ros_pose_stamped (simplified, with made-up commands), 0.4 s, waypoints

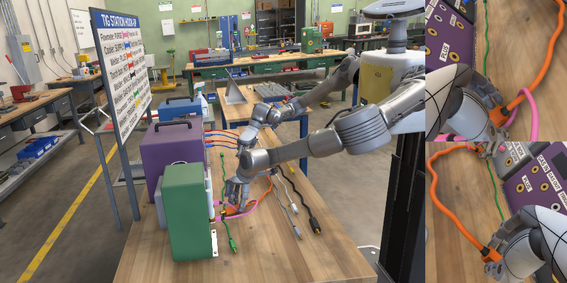R 605 -192 52, 15 -15 -98, 71 71 0, 20, tips 16 32 133, 25 68 135, 7 69 135, -11 47 60. L 695 172 25, 17 16 -97, -34 94 9, 39, tips 14 -23 134, 26 -79 136, 7 -78 135, -11 -44 72. Base. Camera 774 1116 650, -1 -93 -36, -99 5 -9
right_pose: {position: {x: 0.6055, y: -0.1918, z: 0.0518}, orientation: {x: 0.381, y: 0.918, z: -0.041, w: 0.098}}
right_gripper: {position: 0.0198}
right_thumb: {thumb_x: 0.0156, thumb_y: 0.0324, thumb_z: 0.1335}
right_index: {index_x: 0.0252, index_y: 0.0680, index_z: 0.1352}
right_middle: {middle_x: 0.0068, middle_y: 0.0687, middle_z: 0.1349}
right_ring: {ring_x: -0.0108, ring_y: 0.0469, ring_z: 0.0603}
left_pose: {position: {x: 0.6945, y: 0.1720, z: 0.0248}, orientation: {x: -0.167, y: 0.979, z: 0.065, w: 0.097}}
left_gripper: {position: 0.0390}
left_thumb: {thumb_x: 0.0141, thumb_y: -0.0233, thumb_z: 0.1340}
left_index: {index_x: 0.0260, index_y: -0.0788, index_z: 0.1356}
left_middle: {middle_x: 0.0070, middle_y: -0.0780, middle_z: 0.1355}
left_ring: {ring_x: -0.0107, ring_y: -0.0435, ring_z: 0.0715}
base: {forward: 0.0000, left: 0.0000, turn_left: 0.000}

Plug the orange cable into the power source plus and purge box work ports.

right_pose: {position: {x: 0.6054, y: -0.1915, z: 0.0523}, orientation: {x: 0.381, y: 0.919, z: -0.041, w: 0.098}}
right_gripper: {position: 0.0048}
right_thumb: {thumb_x: 0.0126, thumb_y: 0.0583, thumb_z: 0.1235}
right_index: {index_x: 0.0243, index_y: 0.0553, index_z: 0.1311}
right_middle: {middle_x: 0.0060, middle_y: 0.0576, middle_z: 0.1306}
right_ring: {ring_x: -0.0108, ring_y: 0.0470, ring_z: 0.0603}
left_pose: {position: {x: 0.6946, y: 0.1734, z: 0.0208}, orientation: {x: -0.168, y: 0.979, z: 0.063, w: 0.097}}
left_gripper: {position: 0.0396}
left_thumb: {thumb_x: 0.0135, thumb_y: -0.0228, thumb_z: 0.1340}
left_middle: {middle_x: 0.0069, middle_y: -0.0781, middle_z: 0.1354}
left_ring: {ring_x: -0.0107, ring_y: -0.0435, ring_z: 0.0709}
